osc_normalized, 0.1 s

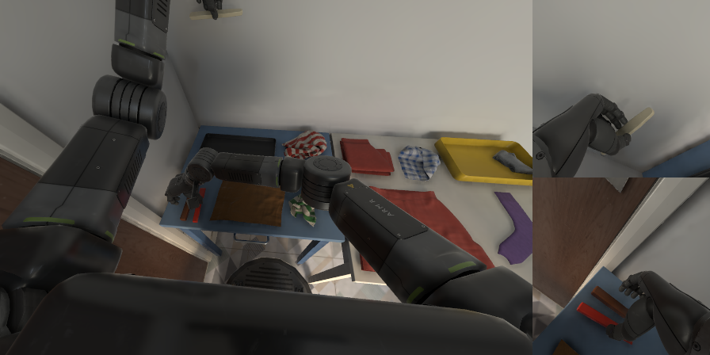R 326 306 812, 0 4 -100, -9 99 4, 66, tips 15 6 124, 21 87 126, 3 87 125, -13 88 122, -28 90 109. L 689 194 1231, 26 0 -97, -97 0 -26, 16, tips 15 -30 124, 21 -61 125, 4 -60 125, -13 -55 121, -28 -58 109. Base. Head 5 55. Camera 82 8 1378, 54 5 -84, 9 -100 0

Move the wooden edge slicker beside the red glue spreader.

[-0.001, -0.009, 0.000, -0.008, 0.001, -0.014, -0.37, 0.000, 0.000, 0.000, 0.000, 0.000, 0.000, 0.000, 0.000, 0.000, 0.000, 0.000, 0.000, 0.000, 0.000, 0.000, 0.000, 0.000, 0.000, 0.000, 0.000, 0.000, 0.99, 0.000, 0.000, 0.000, 0.000, 0.000, 0.000, 0.000, 0.000, 0.000, 0.000, 0.000, 0.000, 0.000, 0.000, 0.000, 0.000, 0.000, 0.000, 0.000, 0.000]
